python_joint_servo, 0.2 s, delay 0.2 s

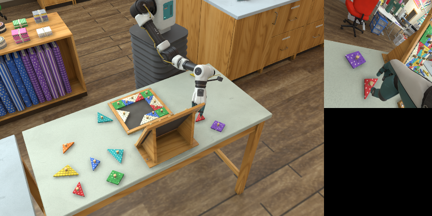R joints 41 -4 60 -32 -78 53, 628 -273 60, -1 0 -100, 64 -77 0, 23, tips 15 21 125, 15 73 126, 6 43 74, -10 40 66, -22 39 59. Torso joints 403. Base. Camera 1375 -1219 1182, -55 48 -68, 67 74 -2
arm.servo_j([0.713, -0.070, 1.046, -0.566, -1.354, 0.922])
arm.gripper.move(0.023)
arm.move_thumb(0.015, 0.021, 0.125)
arm.move_index(0.015, 0.073, 0.126)
arm.move_middle(0.006, 0.043, 0.074)
arm.move_ring(-0.010, 0.040, 0.066)
arm.move_little(-0.022, 0.039, 0.059)
torso.move(0.403)
base.move(0.000, 0.000, 0.000)

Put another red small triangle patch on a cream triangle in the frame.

arm.servo_j([0.703, -0.070, 1.014, -0.577, -1.311, 0.949])
arm.gripper.move(0.014)
arm.move_thumb(0.015, 0.027, 0.125)
arm.move_index(0.015, 0.067, 0.126)
arm.move_middle(0.006, 0.044, 0.073)
